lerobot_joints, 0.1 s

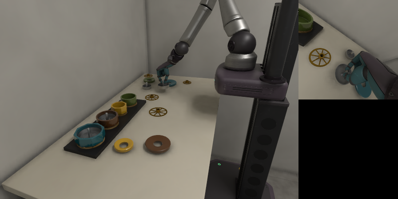R joints 55 44 41 126 36 -22 -63, 475 -104 73, 0 0 -100, 99 -13 0, 1, tips 15 35 124, 16 56 126, 7 45 63, -10 43 56, -22 42 51. Torso joints 729. Base. Camera 111 988 490, 35 -83 -42, -93 -37 -5
{"j1.pos": 55.3, "j2.pos": 43.8, "j3.pos": 41.2, "j4.pos": 125.7, "j5.pos": 36.2, "j6.pos": -22.1, "j7.pos": -62.6, "grip.pos": 1, "thumb_x.pos": 14.9, "thumb_y.pos": 34.6, "thumb_z.pos": 123.8, "index_x.pos": 16.0, "index_y.pos": 55.8, "index_z.pos": 125.6, "middle_x.pos": 6.7, "middle_y.pos": 44.9, "middle_z.pos": 62.9, "ring_x.pos": -10.1, "ring_y.pos": 42.5, "ring_z.pos": 56.2, "little_x.pos": -22.0, "little_y.pos": 41.6, "little_z.pos": 51.1, "t1.pos": 728.5, "forward.pos": 0.0, "left.pos": 0.0, "turn_left.pos": 0.0}

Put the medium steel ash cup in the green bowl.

{"j1.pos": 45.0, "j2.pos": 41.1, "j3.pos": 40.8, "j4.pos": 123.7, "j5.pos": 46.0, "j6.pos": -22.5, "j7.pos": -64.8, "grip.pos": 1, "thumb_x.pos": 16.9, "thumb_y.pos": 48.1, "thumb_z.pos": 119.1, "index_x.pos": 19.1, "index_y.pos": 41.9, "index_z.pos": 120.4, "middle_x.pos": 6.7, "middle_y.pos": 44.9, "middle_z.pos": 62.7, "ring_x.pos": -10.2, "ring_y.pos": 42.8, "ring_z.pos": 56.1, "little_x.pos": -21.3, "little_y.pos": 40.8, "little_z.pos": 51.3, "t1.pos": 728.6, "forward.pos": -0.1, "left.pos": 0.2, "turn_left.pos": 0.0}
